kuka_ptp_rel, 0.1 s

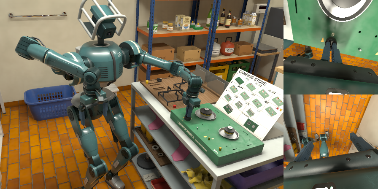R joints -23 130 23 115 -58 71 -144, 389 -304 1036, 0 0 -100, 0 -100 0, 110. L joints 75 35 -68 76 76 -102 107, 545 227 920, -5 1 -100, 94 -35 -5, 7. Torso joints 373. Base. Camera 1228 -849 1662, -63 63 -45, 69 72 4

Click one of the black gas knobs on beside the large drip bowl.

L: PTP_REL {A1 -0.37, A2 -0.02, A3 -0.09, A4 -0.15, A5 -0.23, A6 0.41, A7 -0.14}
L: GRIP(0.0)
